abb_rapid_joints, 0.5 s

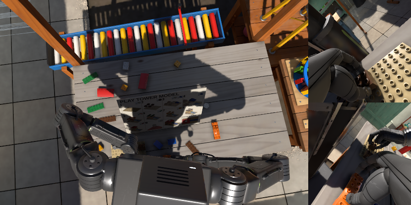R joints 23 59 -107 137 13 -38 -6, 76 -91 829, -1 1 -100, -18 98 1, 42, tips 13 12 104, 20 67 105, 5 67 105, -9 34 55, -18 33 50. L joints 47 42 -125 127 59 -56 -74, 57 136 798, -1 2 -100, 97 24 0, 27, tips 12 -19 104, 19 -58 106, 5 -59 105, -8 -35 48, -18 -34 43. Torso joints 814. Base. Camera 192 45 1933, 17 1 -98, 11 -99 1
T_ROB_R: MoveAbsJ [23.0,59.2,-106.8,137.1,12.5,-38.4,-5.8], vmax, fine, tool0;
T_ROB_R: g_MoveTo 42.3;
T_ROB_R: Set_thumb [12.7,11.8,104.4];
T_ROB_R: Set_index [19.9,66.6,105.4];
T_ROB_R: Set_middle [5.2,66.9,104.8];
T_ROB_R: Set_ring [-8.5,33.7,55.4];
T_ROB_R: Set_little [-17.6,33.0,49.9];
T_ROB_L: MoveAbsJ [46.7,41.9,-125.1,127.1,58.7,-55.8,-73.8], vmax, fine, tool0;
T_ROB_L: g_MoveTo 26.5;
T_ROB_L: Set_thumb [12.5,-19.4,104.5];
T_ROB_L: Set_index [19.5,-58.4,105.7];
T_ROB_L: Set_middle [5.4,-58.7,104.8];
T_ROB_L: Set_ring [-8.1,-34.7,47.6];
T_ROB_L: Set_little [-18.1,-34.0,43.4];
Set_torso [814.0];
Set_base [0.0,0.0,0.0];

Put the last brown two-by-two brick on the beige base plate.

T_ROB_R: g_MoveTo 42.6;
T_ROB_R: Set_thumb [12.8,12.1,104.4];
T_ROB_R: Set_index [19.7,67.3,105.3];
T_ROB_R: Set_ring [-8.6,33.8,54.8];
T_ROB_R: Set_little [-17.4,33.0,50.1];
T_ROB_L: MoveAbsJ [46.1,41.1,-125.1,125.3,59.0,-55.3,-74.2], vmax, fine, tool0;
T_ROB_L: g_MoveTo 12.0;
T_ROB_L: Set_thumb [13.7,-37.6,99.7];
T_ROB_L: Set_index [18.4,-48.0,103.3];
T_ROB_L: Set_middle [4.6,-50.7,102.1];
T_ROB_L: Set_ring [-8.2,-34.4,48.1];
T_ROB_L: Set_little [-17.7,-33.6,43.7];
Set_base [-0.2,-0.1,0.0];
